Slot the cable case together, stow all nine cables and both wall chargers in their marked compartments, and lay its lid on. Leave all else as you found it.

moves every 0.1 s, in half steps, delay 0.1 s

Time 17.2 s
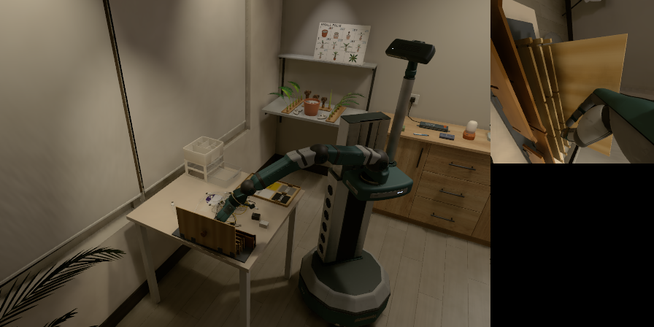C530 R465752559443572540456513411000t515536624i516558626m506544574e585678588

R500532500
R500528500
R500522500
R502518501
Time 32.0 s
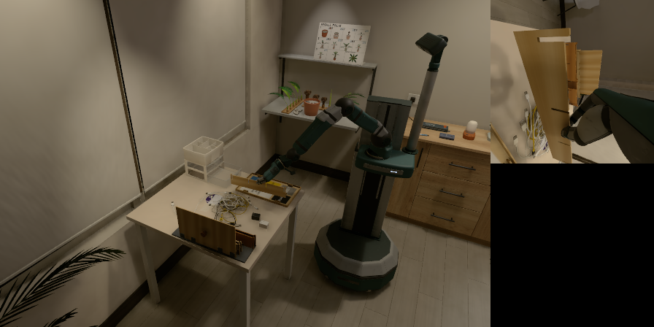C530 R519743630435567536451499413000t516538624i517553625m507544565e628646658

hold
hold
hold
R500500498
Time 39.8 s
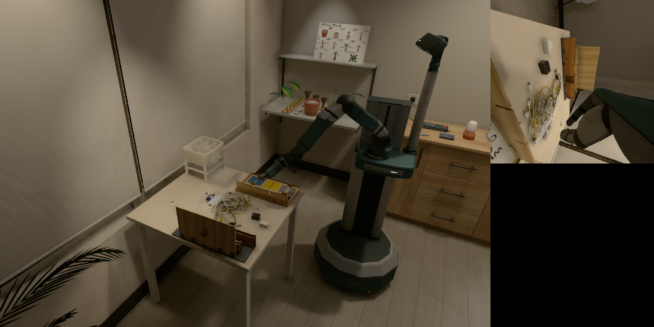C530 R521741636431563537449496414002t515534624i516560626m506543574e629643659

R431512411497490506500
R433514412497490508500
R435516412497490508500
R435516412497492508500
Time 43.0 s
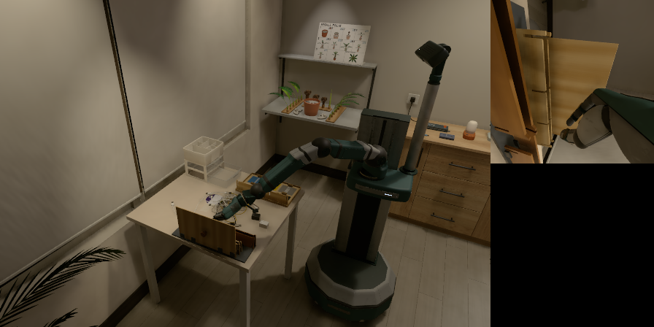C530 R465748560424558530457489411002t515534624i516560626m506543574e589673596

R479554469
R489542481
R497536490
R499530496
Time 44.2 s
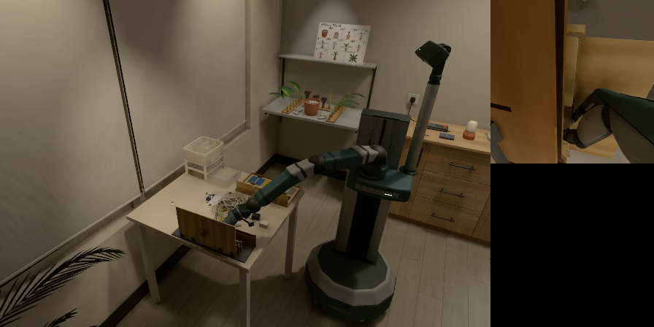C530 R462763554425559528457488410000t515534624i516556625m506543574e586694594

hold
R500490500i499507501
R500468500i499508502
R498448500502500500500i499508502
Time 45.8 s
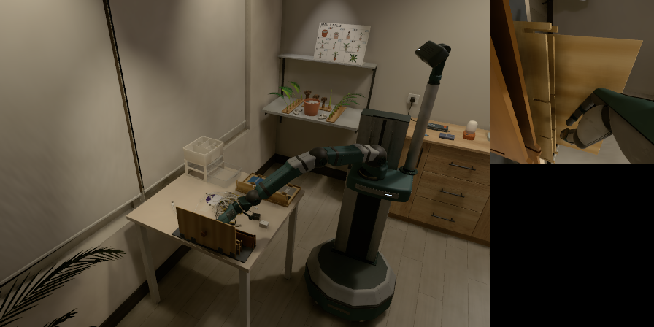C530 R462756555424559529457489410002t515534624i516560626m506543574e586687594

R502536502500500502500
R500530500
R500524500
R500520500
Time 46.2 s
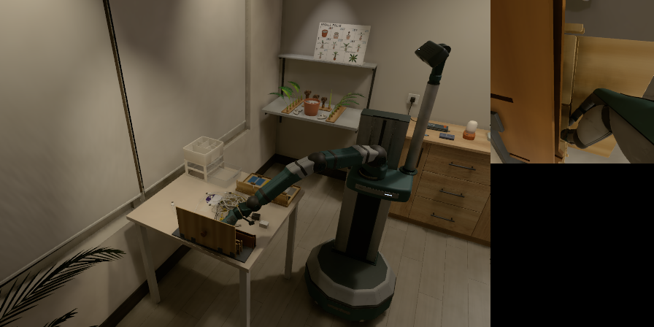C530 R462762555424558529458489410002t515534624i516560626m506543574e586691594

hold
R500504498
hold
hold
Rt500505500i501495500
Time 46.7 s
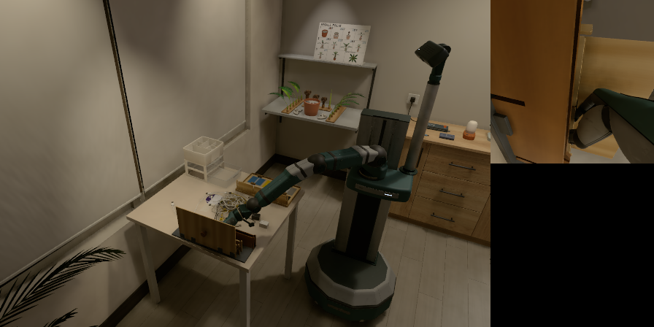C530 R462764555424558529458489410002t515534624i516559626m506543574e586693594

R500500498500500498500
R499498496t500505500i501494500
R499498496t500505500i501495500
Rt500503499i500496499
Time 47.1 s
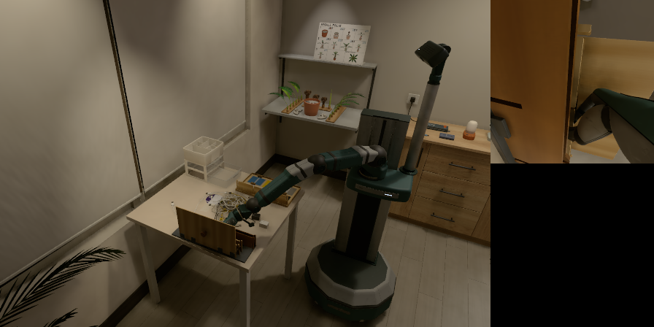C530 R462764555424559529458489410000t515538625i517555627m506543574e586694594

Rt500508497i501492496m500500498
Rt501513495i502488495m500500497
R500498500t501514494i502488494m500500497
R500488500t501514495i502487495m500500497
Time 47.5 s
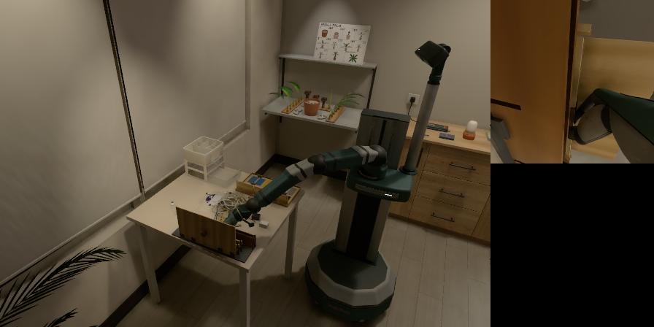C530 R462764555424559529458489410000t515540624i517553626m506543571e586694594

R500476500i502486495m500500497
R500470500m500500497
R500468500m500500497
R503460504
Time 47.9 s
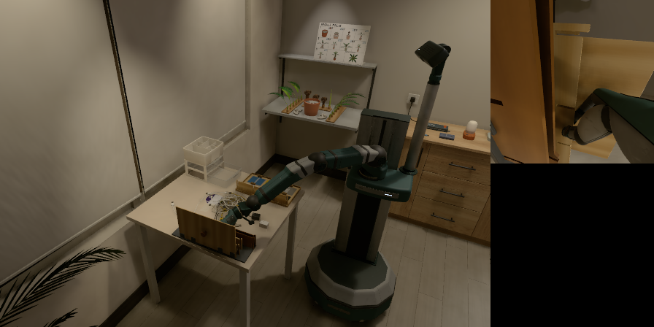C530 R462759555424559529458489410000t515540624i516553626m506544568e586689594

R506446511500502500500m500500497
R509432519
R511426523t502514495m500500497
R512424527500504498500
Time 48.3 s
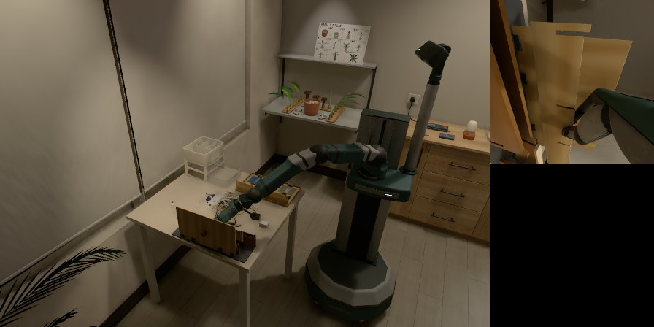C530 R463746558424558529457489411000t515540624i517553626m506544564e588676596

R512430527
R507454517m500501499
R503482508
hold
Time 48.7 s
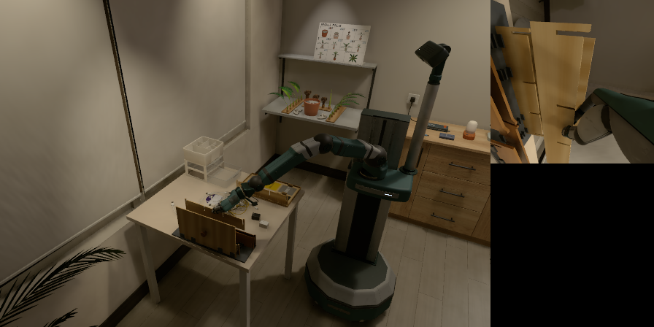C530 R465736561425559530455489411000t515540624i517553626m506544563e591667597

hold
hold
hold
B498500502
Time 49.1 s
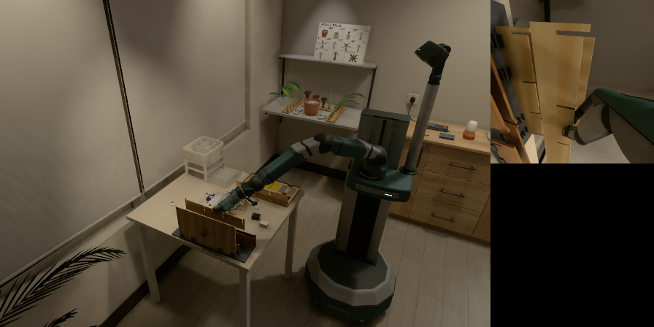C530 R465737561425559530455489411000t515540624i517553626m506545563e591667598

B491500510
B480500523
R502496500 B468499536
B458498548
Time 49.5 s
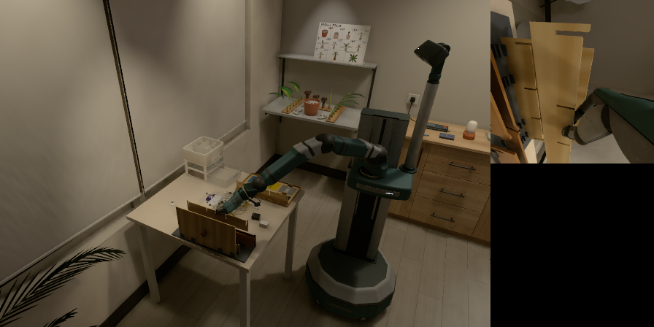C530 R470737558424559528459489410000t515540624i517553626m506545563e593668599

R502498498 B449497557
R502500500 B442497564
B436496570
R502498500 B432495575
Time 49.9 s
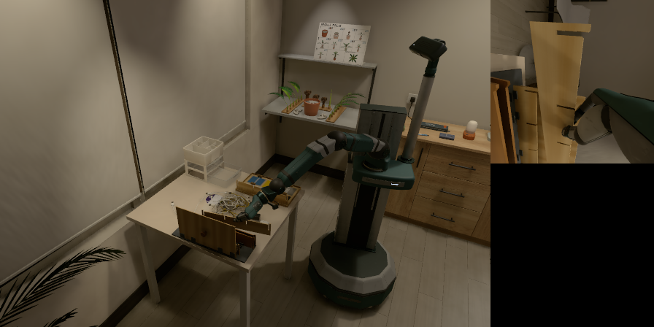C530 R499737543420559512477489403000t515540624i517553626m506545563e612668608

B429495578
B428495577
B430495576
B434495573
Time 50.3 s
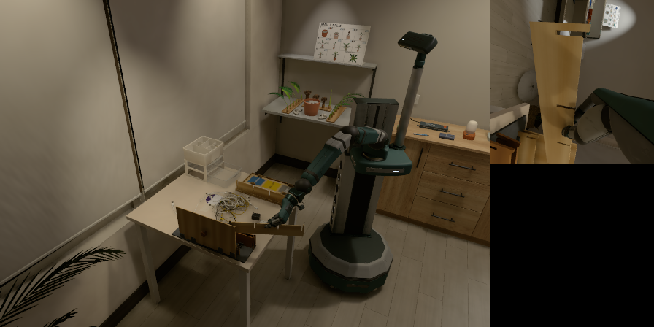C530 R535736534420559494499489401000t515540624i517553626m506545563e631667622

B439496567
B445497559
R498500499 B453497550
R498502499 B462498541
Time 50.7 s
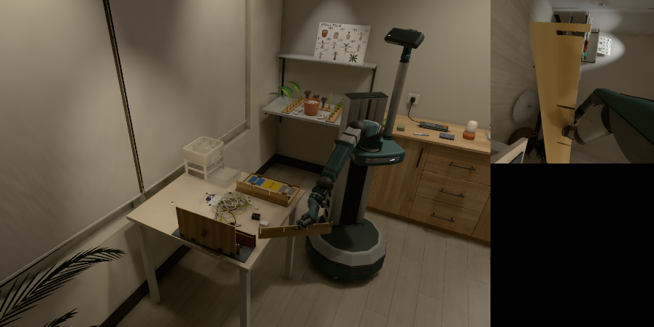C530 R560736533422559481515489402000t515540624i517553626m506545563e640667633

B473499529
R497502501 B484499516
R497500501
R498500499
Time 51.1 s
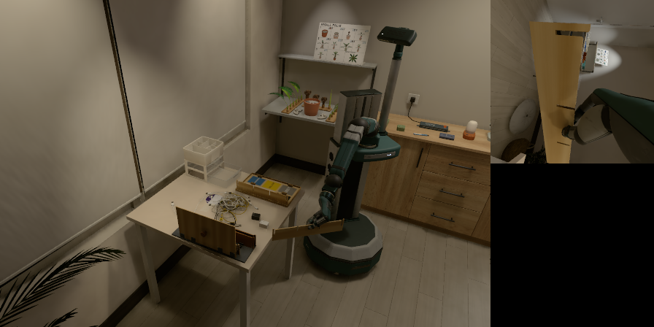C530 R572736534423559476522489403000t515540624i517553626m506545563e645667642

hold
hold
hold
R489502545500504500500 B500500500
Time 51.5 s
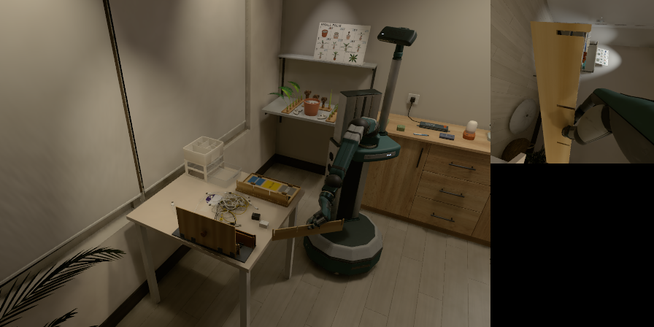C530 R572737534423559476522489403000t515540624i517553626m506545563e645668642

R475504590500510500500
R468502617498514499500
R468504617498514499500
R468506614500514500500
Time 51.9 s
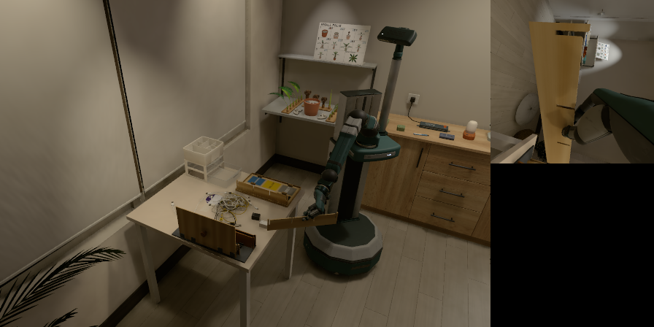C530 R567737551422559481516488402000t515540624i517553626m506545563e644658648

R467504616500516500500
R465504619498516499500
R466504617500516500500
R464504616500516500500
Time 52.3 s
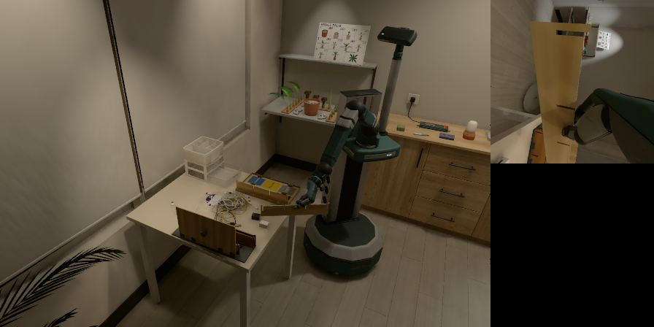C530 R560739578420559489504488401000t515540624i517553626m506545563e642647659

R465504615500518500500
R465504615498518499500
R466504613500518500500
R467504611499518502500
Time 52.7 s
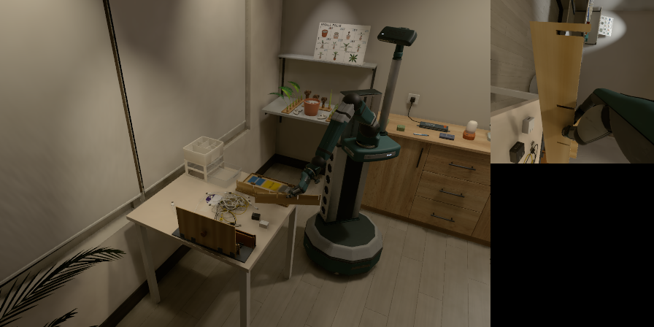C530 R554740600419559499492487401000t515540624i516553626m506545563e639642668

R467506611499518502500
R468504609500518500500t503513495
R468504609500520500500
R466504608500520500500
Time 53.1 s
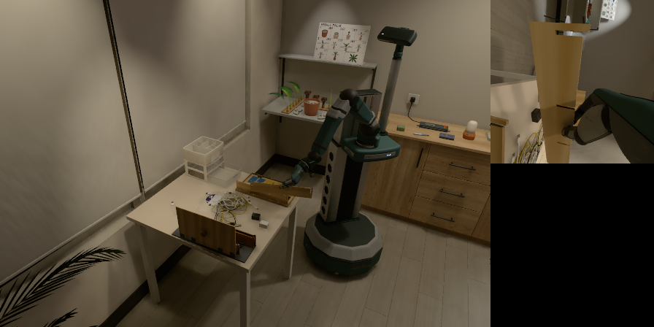C530 R548741623420559509479486403000t516540624i517553626m506545563e637639676

R468504607500520500500
R469506608500520500500
R469504608499520502500
R468504609499520502500
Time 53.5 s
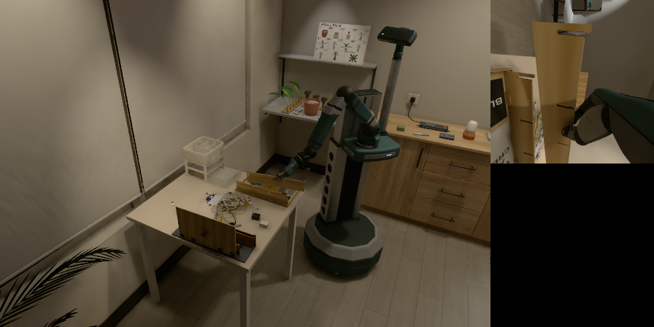C530 R543742642421559518468485406000t516539624i517553626m506545563e634638681

R469506605500520500500
R475520590500518500500
R481536570500514500500
R488550542
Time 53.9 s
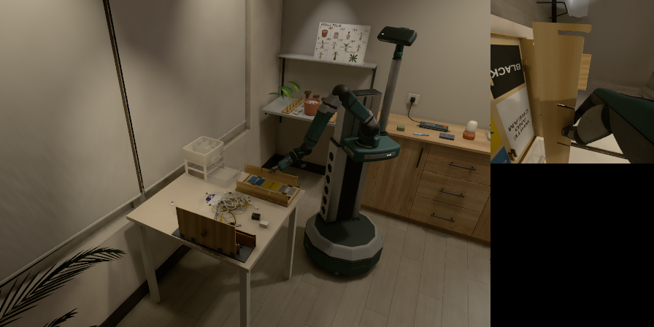C530 R537746663424559528455484412000t516539624i517553626m506545563e629640689

R494554517
R500556504
R502554501
R500536500
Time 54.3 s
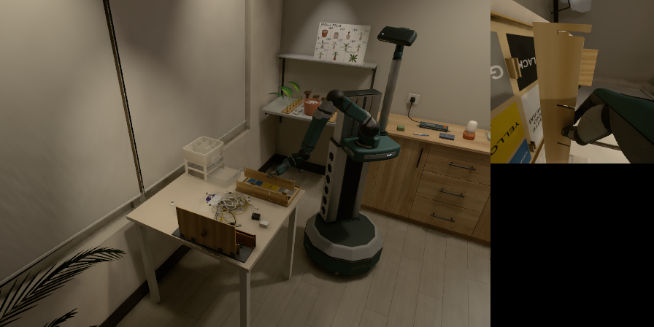C530 R536756665425559529454485412000t516539624i517553626m506545563e624645688

hold
hold
hold
R504506500503498499500
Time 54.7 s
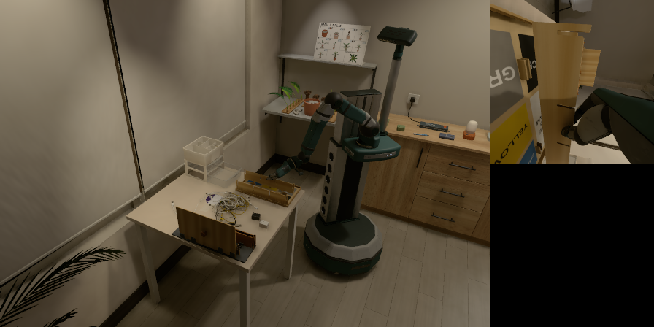C530 R536759665425559529454485412000t516539624i517553626m506545563e622649688

R506512501505498499500
R504514500505498499500
R502512501
R500508500
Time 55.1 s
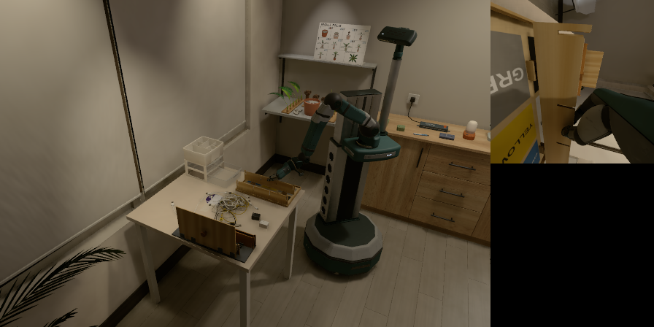C530 R537761665425558530455488411000t516539624i517553626m506545563e621650687

R500506500
R498504496
R497502493
R496502491
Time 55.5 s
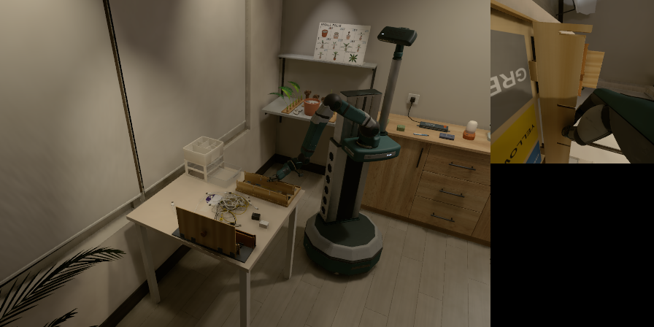C530 R537762665424558530455488411000t515540624i516553626m506545563e620651687

R495502490500498500500
R496502491
R495502492
R497500493
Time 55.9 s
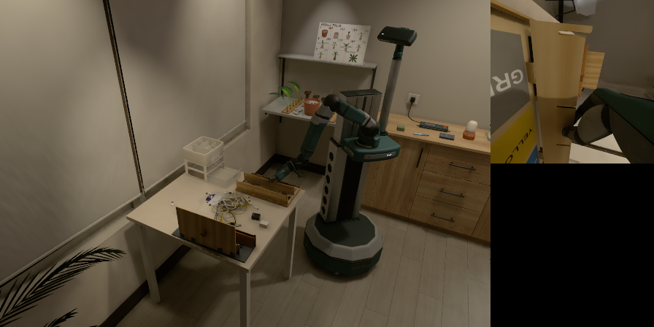C530 R536762663424558529456488411000t515540624i517553626m506545563e620651686

R497500493
R500500500
R504500505
R506500509500502500500
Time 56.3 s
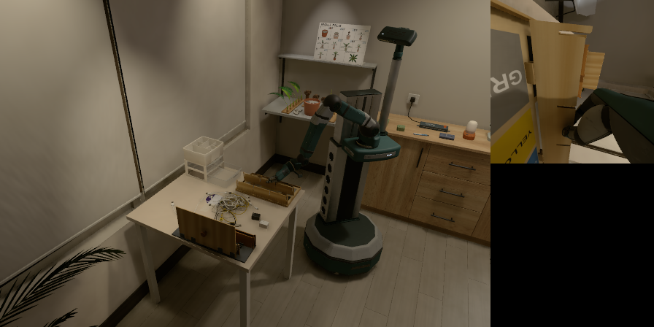C530 R535762663424558529456488411000t515540624i517553626m506545563e620652686

R505500510
R504502509
R503502507
hold
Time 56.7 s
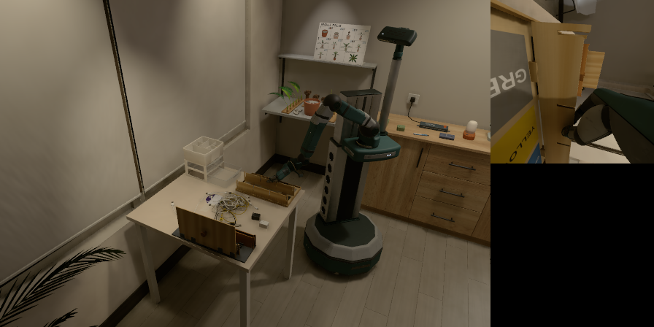C530 R537763664425558530455488411000t516540624i517553626m506545563e620651687

R499498502
hold
hold
R499500502
R499502502
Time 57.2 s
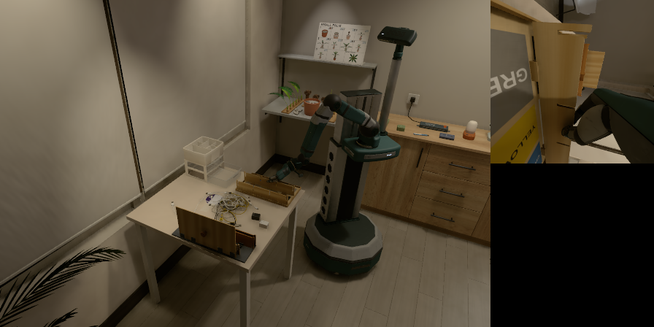C530 R536763665425558530455488411000t516540624i517553626m506545563e620651687

R500502500
R501502498
R503502499
R503502499
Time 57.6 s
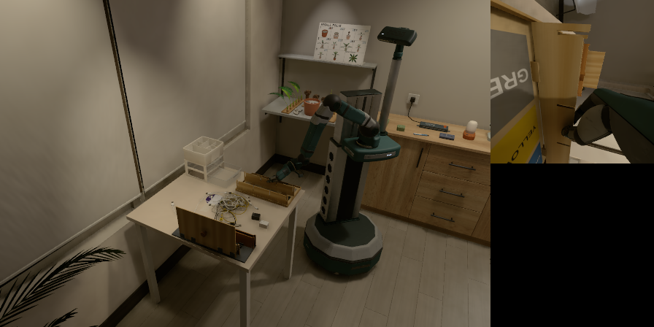C530 R537763664425558530455488411000t516540624i517553626m506545563e620651687

R502502501
R499504502
R499506502
R498506499
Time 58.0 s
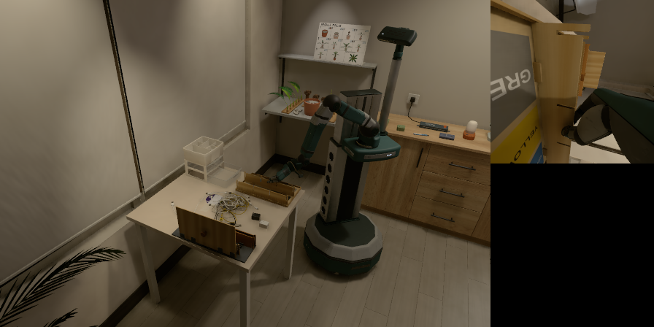C530 R537764665425558530455488411000t516540624i517553626m506545563e620652687

R500506500
R500506500
hold
R500504500
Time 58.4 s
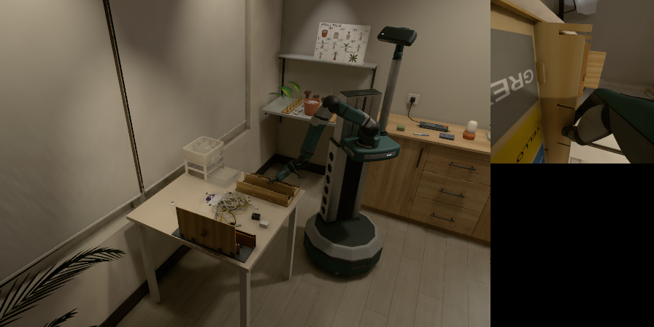C530 R537765664424558530455488411000t516540624i517553626m506545563e619653686

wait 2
Rt502509497i502489496
Rt501503499i501496499
Rt500499500i500501500
Rt500497500i499503500
Rt500495500i499505500
Rt500494500i499506499m500499505
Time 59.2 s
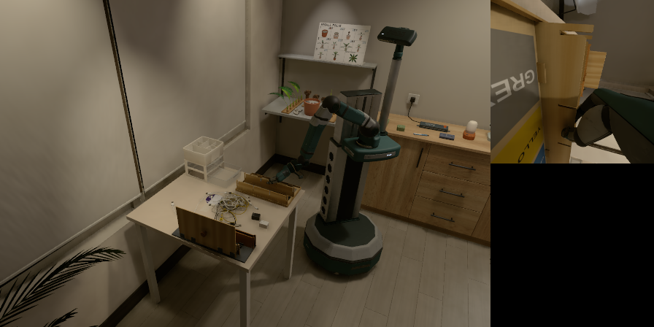C530 R537765664425558530455488411000t515536624i516556626m506545563e619653686

Rt500497500m500499504
Ri500502500m500499508
R500498500t500501500m500500505
R500494500m500501504
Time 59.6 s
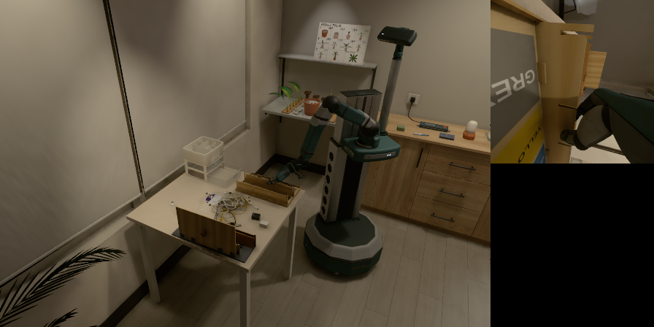C530 R537765664425558530455488411004t515533624i516560625m506543570e619653686

R502488501m500500502
R502478501m500500502
R500466500m500500502
R498442499
